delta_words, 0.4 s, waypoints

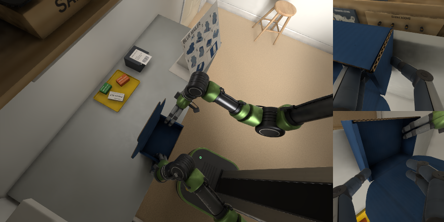R 83 691 249, -46 73 -51, -29 -67 -69, 67, tips 0 -43 146, 12 41 146, -12 41 147. L 16 793 60, -26 86 43, -53 24 -82, 4, tips 0 10 144, 12 -11 144, -12 -11 147. Base. Camera 1617, 8 92 38, 100 -9 0

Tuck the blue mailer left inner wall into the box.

R right 50 down 1 away 101 tipnear 4 ccw 4 tipleft 1 open 1t500500500i500501500m500501500 L left 18 up 1 away 4 ccw 10 close 4t500488495i500510496m500515494 B500500500
